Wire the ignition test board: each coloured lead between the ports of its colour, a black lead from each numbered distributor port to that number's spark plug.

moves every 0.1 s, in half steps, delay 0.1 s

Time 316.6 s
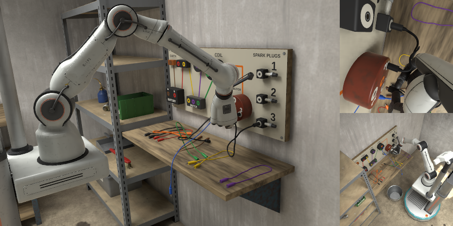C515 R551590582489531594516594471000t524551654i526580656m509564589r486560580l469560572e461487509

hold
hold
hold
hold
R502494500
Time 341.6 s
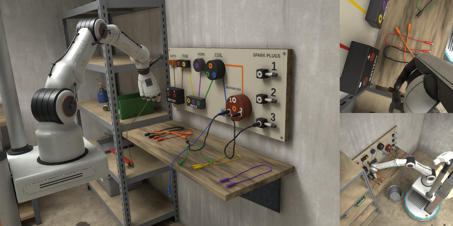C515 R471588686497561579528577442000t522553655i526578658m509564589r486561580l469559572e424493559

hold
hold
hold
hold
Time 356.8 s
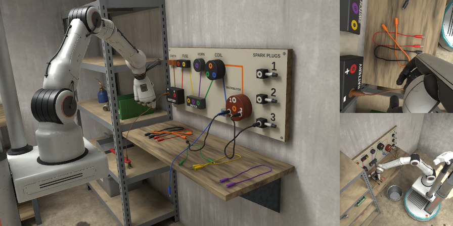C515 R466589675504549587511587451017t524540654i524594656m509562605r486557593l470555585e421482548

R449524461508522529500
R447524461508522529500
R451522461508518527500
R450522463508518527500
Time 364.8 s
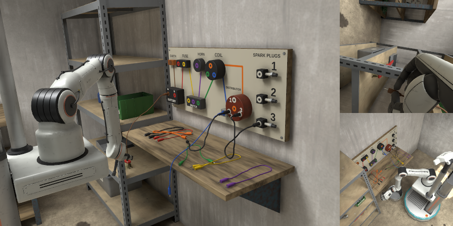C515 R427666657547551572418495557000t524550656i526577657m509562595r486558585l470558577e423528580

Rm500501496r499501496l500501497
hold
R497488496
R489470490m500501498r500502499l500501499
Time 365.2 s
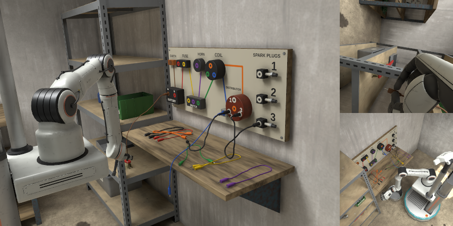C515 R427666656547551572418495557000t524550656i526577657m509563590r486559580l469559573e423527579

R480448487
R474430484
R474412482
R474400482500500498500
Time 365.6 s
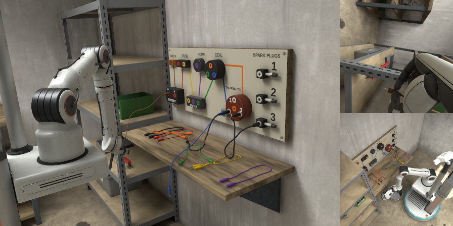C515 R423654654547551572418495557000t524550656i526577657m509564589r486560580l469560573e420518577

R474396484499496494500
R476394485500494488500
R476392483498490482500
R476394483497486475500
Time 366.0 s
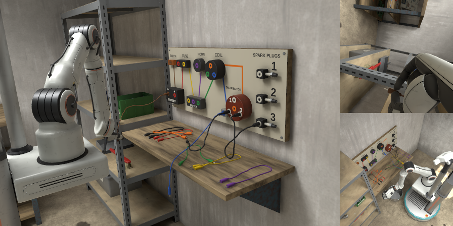C515 R417632650547549573416501554000t524550656i526577657m509564589r486560580l469560573e414497566

R476400485498482471500
R480410485498480469500
R484418486498480467500
R485422488498480467500
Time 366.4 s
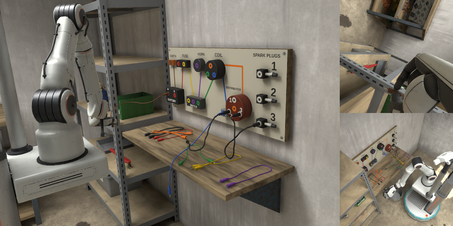C515 R413611648546540579411520542000t524550656i526577657m509564589r486560580l469560573e408479548

R493424493498480467500t504529482i505476485r499501499
R506430499498480467500
R523438509498480469500
R540442521496480467500
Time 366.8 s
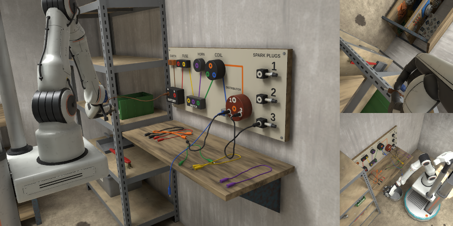C515 R412595647542530586414542527000t524550656i526577657m509564589r485561579l469560573e405470532

R551448529496482467500
R555452530498482469500
R555458528498482471500
R553460527498484473500
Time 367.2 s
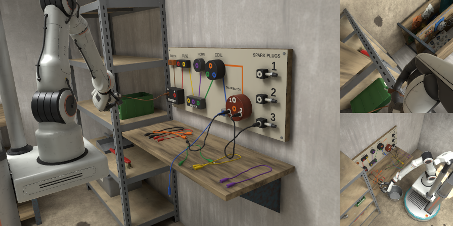C515 R423584654535522591423562514000t524550656i526577658m509564589r485561579l468560572e407467525

R551460527499484474500
R549462527499486474500
R547464524499486476500
R545462524499486476500
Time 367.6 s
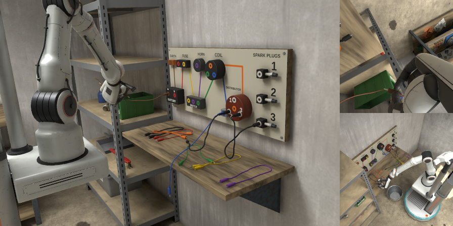C515 R434574661526516595438578504000t524550656i526577658m509564589r485561579l468560572e410467525

R545464524497486475500
R547464526497486475500
R551462527499486474500
R549460525499484474500
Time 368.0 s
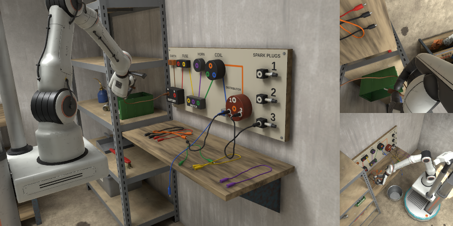C515 R443567667519514597451587497000t524550656i526577658m509564589r485561579l468560572e412468526

R553456527498482471500
R555456530498482469500
R560454532498482469500
R560454532498482469500
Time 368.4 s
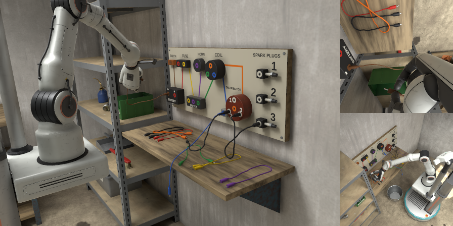C515 R454558674507512599472596490000t524550656i526577658m509564589r485561579l468560572e415469528

R562452533498482467500
R562450535498482467500
R558456532500482470500
R556462532500484472500
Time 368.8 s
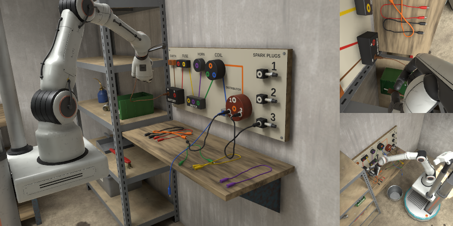C515 R467548682496514599497599486000t524550656i526577658m509564589r485561579l468560572e420472533

R549472527501488480500
R545476524502494488500
R532486514501500494500t505529481
hold
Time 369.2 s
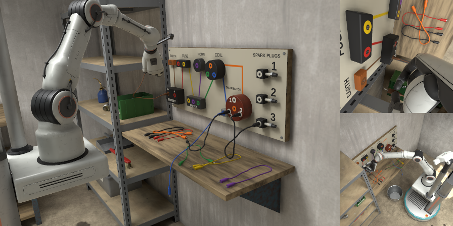C515 R477543689489515598511598486000t524550656i526577658m509564589r485561579l468560572e425477539

R500498498
hold
hold
hold
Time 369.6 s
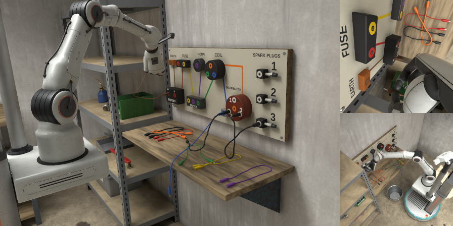C515 R478542689490515598512598486000t524551656i526578658m509564589r485561579l468560572e426478540

hold
hold
Rt505526484i506473481
hold
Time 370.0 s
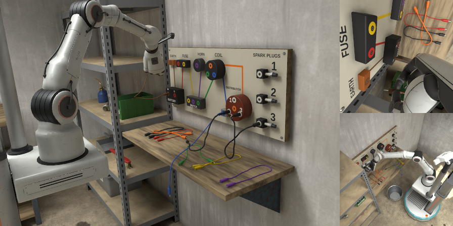C515 R478542689490515598512598486000t524553653i526579660m509564589r485561579l468560572e426478540

hold
hold
hold
R499498496500498500500
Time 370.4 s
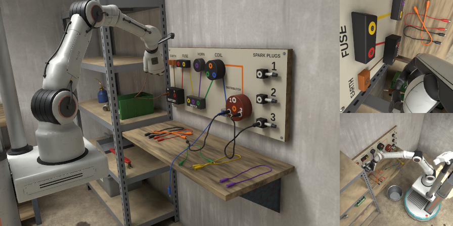C515 R478542689490515598512598486000t524553653i526579660m509564589r485561579l468560572e426478540

Rt505524486i506473480
hold
hold
hold
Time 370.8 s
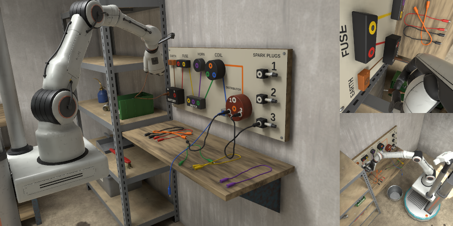C515 R478542689489515598512598486000t524553653i526579660m509564589r485561579l468560572e426478540

R502498498
R515498506500502502500
R530498514499504504500
R538500517499506504500t505524487i506472479
R536500517499506504500
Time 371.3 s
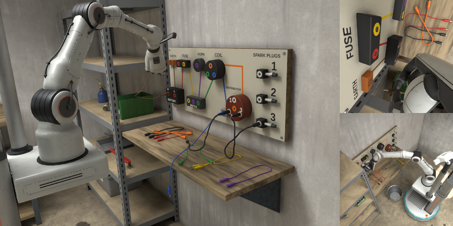C515 R482542691491515598510598486000t524553653i526579660m509564589r485561579l468560572e428480543

R527498512
R515498506
R506498501502502500500
hold
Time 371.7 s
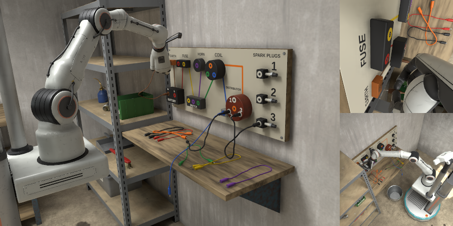C515 R488542695493516598508599485000t524553653i526579660m509564589r485561579l468560572e432485547

hold
R499498496500500500500
hold
hold
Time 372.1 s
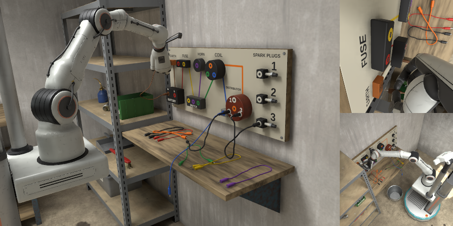C515 R488542695493516599507599485000t524553653i526579660m509564589r485561579l468560572e432485547

Rt505523488i507472478
hold
R499498494
hold
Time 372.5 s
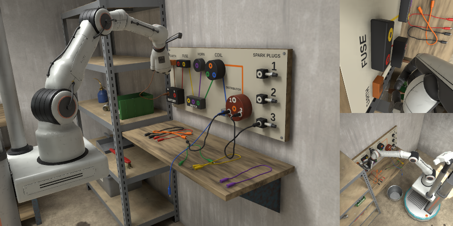C515 R488542695493516599507599485000t524553654i526579660m509564589r485561579l468560572e432485547

hold
hold
R496498499492502511500
R494498501487504520500
R496498501487504518500i507472477
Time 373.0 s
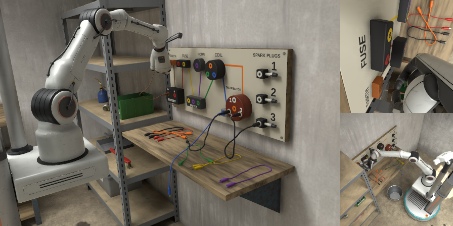C515 R488542695493517598504598483000t524553654i526579660m509564589r485561579l468560572e432485548

R498498500492504513500
R498496498497502508500
hold
hold
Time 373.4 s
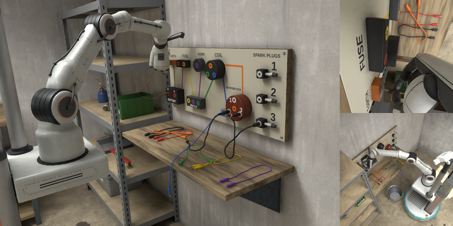C515 R488542696494524597493597476000t524553654i526579660m509564589r485561579l468560572e434489551

R499500496
hold
Rt505523489i507471477
hold
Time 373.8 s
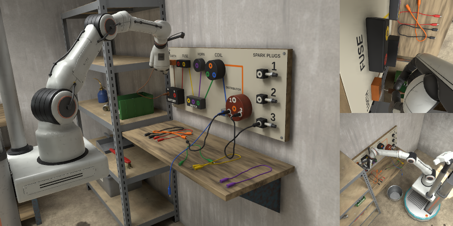C515 R488542696494523597493597476000t524553654i526579660m509564589r485561579l468560572e435490551

R501498496
R504496497
R506496497
R504498499t503527485i506474479
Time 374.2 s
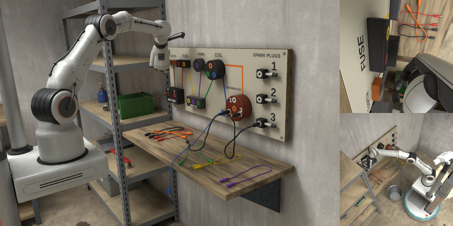C515 R488542696494523597493597476000t525551656i526576658m509564589r485561579l468560572e435490551

R504498499
R504498499
R504498499
R504498499
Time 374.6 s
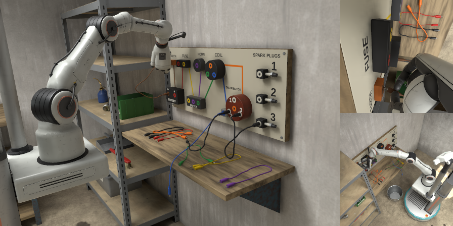C515 R489542697494524597493597476000t525551656i527576658m509564589r485561579l468560572e436491552

R506498499
R499500496
R499500494
R499498496
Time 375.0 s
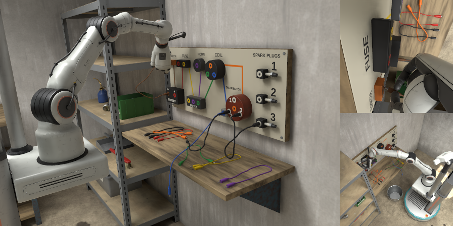C515 R489542697494523597493597476000t525551656i527576657m509564589r485561579l468560572e436491552

hold
hold
hold
hold
R497498494
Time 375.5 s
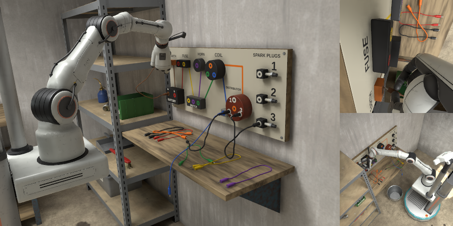C515 R489542697494523597493597476000t525551656i527576657m509564589r485561579l468560572e436491552

R493498491
R491496493
R490494497
R492492501
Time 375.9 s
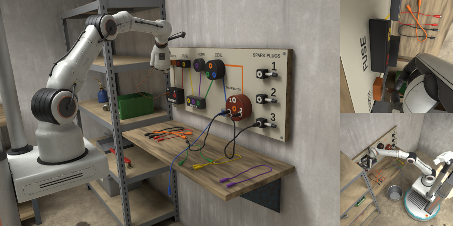C515 R488542696494523597493597476000t525551656i527576657m509564589r485561579l468560572e435490551

R496494501
R502496502
R504500501
R504498499
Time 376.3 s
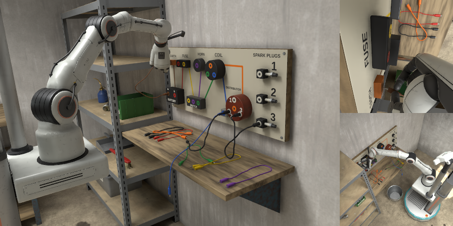C515 R488541697494523597493597476000t525551656i527576657m509564589r485561579l468560572e435491552

R503498496
R502498498
R504498499
R506498499
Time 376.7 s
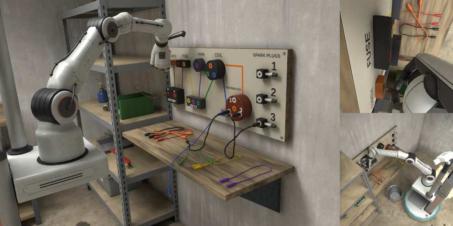C515 R489541698494523597493597476000t525551656i527576657m509564589r485561579l468560572e436492553

hold
hold
hold
hold
R503496496500500500500
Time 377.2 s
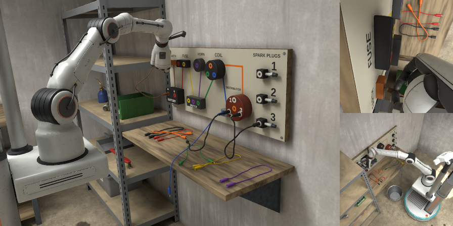C515 R489541698494524597493597476000t525551656i526577657m509564589r485561579l468560572e436493554

R505494495497494504500
R509492493497490508500
R513490494494488511500i506474480
R515490494495488509500
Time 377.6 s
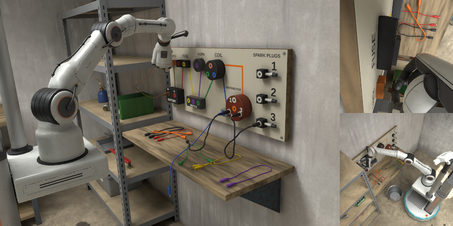C515 R489540698488526596490596473000t525551656i526577658m509564589r485561579l468560572e439496555

R515494496499492506500
R516496498502498500500
R516498498t505526484i506475482
R516498498
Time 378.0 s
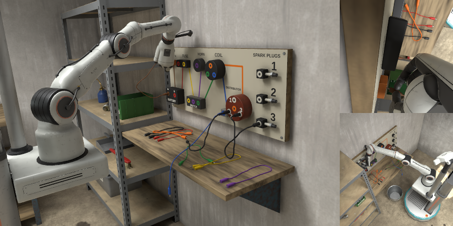C515 R490540698482528594487594470000t522552655i526578658m509564589r485561579l468560572e445508561

R516498498502500498500e529598536
R513496496e531638540
R509498491e519602527
Re505536507
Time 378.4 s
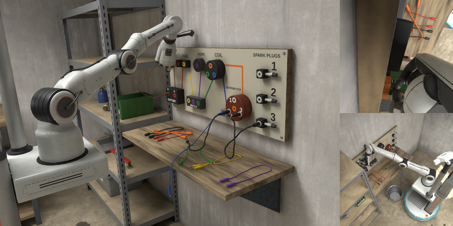C515 R492540699482528594486594469000t523554654i526579658m509564589r485561579l468560572e449524566

hold
hold
hold
hold
